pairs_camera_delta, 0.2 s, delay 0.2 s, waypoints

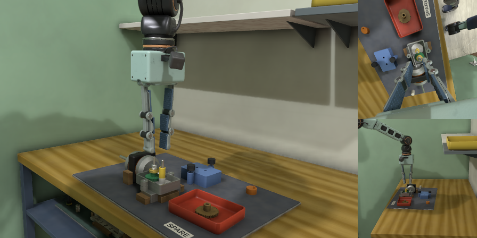R -45 44 658, -3 98 19, -73 11 -67, 29. Base. Camera 288, 3 -98 -19

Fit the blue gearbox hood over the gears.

position x=+70 y=+7 z=+35 rotation rx=-0.2 ry=-0.2 rz=+0.1 grip=+42 | base forward=+0 left=+0 turn_left=+0.0
